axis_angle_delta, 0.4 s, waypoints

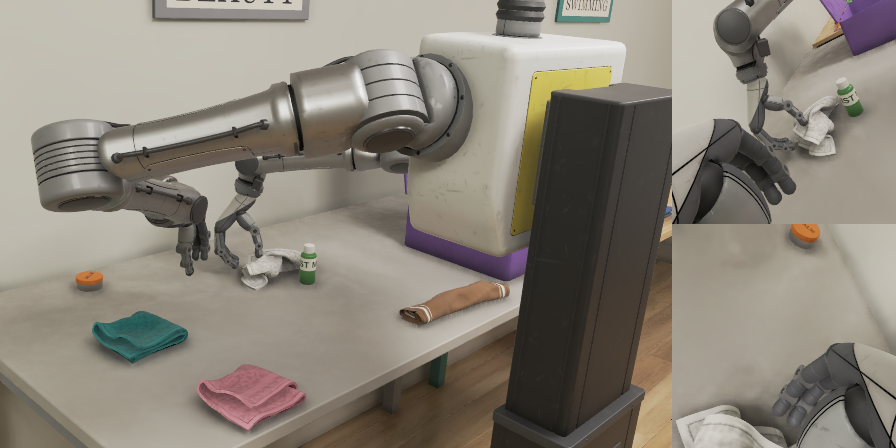R 737 -83 44, -33 -25 -91, 64 65 -41, 42, tips 14 22 134, 25 80 135, 6 80 135, -11 81 132. L 619 140 122, 5 -21 -98, -57 80 -20, 38, tips 14 -23 134, 25 -78 135, 7 -78 135, -12 -78 131. Base. Camera -529 952 667, 66 -69 -31, -71 -70 7

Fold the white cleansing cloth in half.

right position: -0.1 -0.1 0.0; gripper: 3.6; thumb: 0.1 0.6 0.0; index: -0.1 -0.3 0.0; middle: 0.0 -0.1 0.0; ring: 0.0 -0.5 0.0
left position: 0.0 0.0 0.0; gripper: 3.8; thumb: 0.0 0.0 0.0; index: 0.0 0.0 0.0; middle: 0.0 0.0 0.0
base: 0.0 0.0 0.0
